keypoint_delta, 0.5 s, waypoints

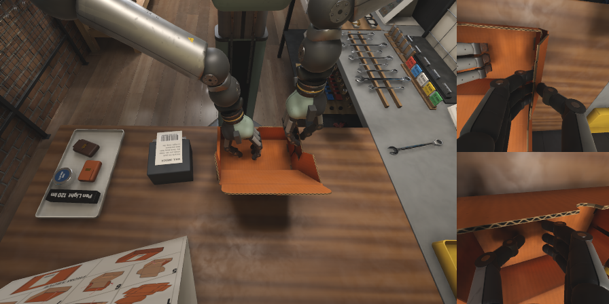R 66 585 354, 30 94 -18, 95 -29 7, 27, tips 0 -22 144, 23 23 147, 0 23 147, -23 23 147. L 201 479 345, 9 98 -15, 100 -9 0, 0, tips 0 13 143, 23 -1 145, 0 -2 145, -23 -2 146. Base. Camera 612, 1 86 52, 100 -2 0

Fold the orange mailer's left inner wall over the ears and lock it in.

R499512499487504501516494503t500485505i500500500m500500500r500500500 L523500499488502500479499500t500496498i500502499m500502499r500504498 B500500500
